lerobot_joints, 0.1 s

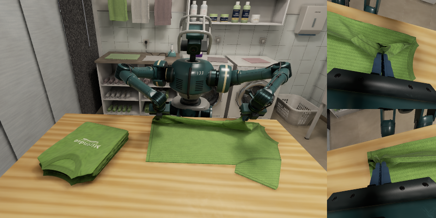R joints 107 28 -112 95 -48 100 -131, 351 -136 69, -59 -12 -80, -21 98 0, 2. L joints -45 121 41 101 132 -103 42, 335 331 117, -54 -11 -84, -20 98 0, 4. Torso joints 258. Base. Camera 1283 101 621, -86 -20 -46, -23 97 2
{"right_j1.pos": 106.7, "right_j2.pos": 28.3, "right_j3.pos": -112.0, "right_j4.pos": 95.3, "right_j5.pos": -48.0, "right_j6.pos": 99.6, "right_j7.pos": -130.8, "right_grip.pos": 2, "left_j1.pos": -44.8, "left_j2.pos": 121.3, "left_j3.pos": 40.9, "left_j4.pos": 100.7, "left_j5.pos": 132.2, "left_j6.pos": -103.4, "left_j7.pos": 42.2, "left_grip.pos": 3, "t1.pos": 258.1, "forward.pos": 0.0, "left.pos": 0.0, "turn_left.pos": 0.0}

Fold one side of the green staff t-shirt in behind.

{"right_j1.pos": 106.0, "right_j2.pos": 26.6, "right_j3.pos": -113.3, "right_j4.pos": 92.1, "right_j5.pos": -47.0, "right_j6.pos": 100.5, "right_j7.pos": -132.7, "right_grip.pos": 0, "left_j1.pos": -46.6, "left_j2.pos": 125.0, "left_j3.pos": 37.6, "left_j4.pos": 96.6, "left_j5.pos": 134.0, "left_j6.pos": -101.7, "left_j7.pos": 38.1, "left_grip.pos": 0, "t1.pos": 257.4, "forward.pos": 0.0, "left.pos": 0.0, "turn_left.pos": 0.0}
